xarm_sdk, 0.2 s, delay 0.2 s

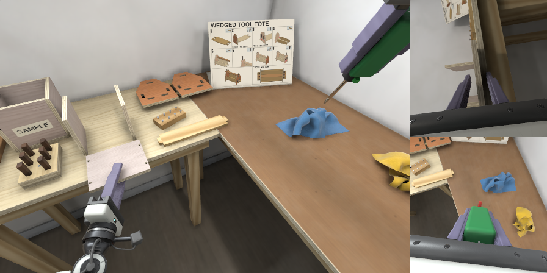R 499 -281 351, 39 0 -92, -1 -100 0, 42. L 517 260 8, 100 7 0, 0 0 -100, 40. Base. Head 0 43. Camera 153 0 497, 73 0 -68, 0 -100 0
right.set_servo_cartesian([499.5, -281.1, 351.2, -179.9, -22.8, -0.6])
right.set_gripper_position(278)
left.set_servo_cartesian([516.8, 260.2, 7.8, -89.9, 0.0, -86.0])
left.set_gripper_position(263)
base.move(0.0, 0.0, 0.0)
head.move(0.0, 43.0)

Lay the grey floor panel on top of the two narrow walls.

right.set_servo_cartesian([499.0, -281.0, 352.3, -179.9, -22.8, -0.6])
right.set_gripper_position(209)
left.set_servo_cartesian([516.5, 260.1, 7.3, -89.9, 0.0, -86.0])
left.set_gripper_position(0)
head.move(0.2, 43.0)
